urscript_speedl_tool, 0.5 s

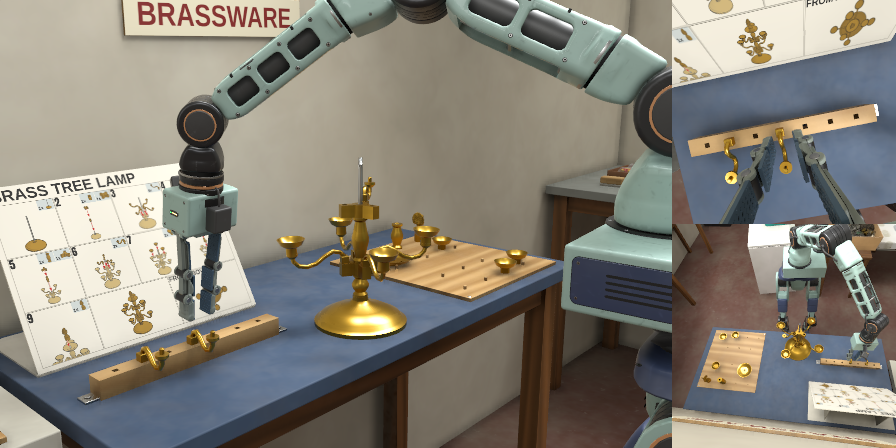R -215 371 1051, -10 99 9, 64 -1 76, 27. Base. Camera 460, 0 23 97, 100 1 0

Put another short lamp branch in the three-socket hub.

speedl(in_tool([0.001, -0.013, 0.011, -0.01, 0.00, 0.08]), a=5)
rq_move(204)
set_base([0.000, 0.000, 0.000])
